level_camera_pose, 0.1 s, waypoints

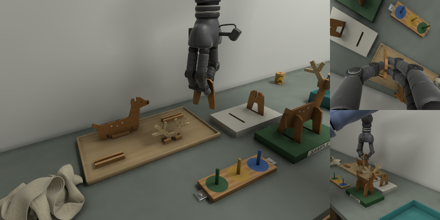R 95 228 574, -3 100 -3, -61 -4 -79, 0, tips 0 -12 176, 15 11 178, -15 10 178. Base. Camera 392, -3 46 89, 100 7 0
R524557394497600497439496421000t500500500i500500500m500500500 B500500500

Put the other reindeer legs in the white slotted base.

R545558402497600498415496447000t500519491i500485493m500485494 B500499500
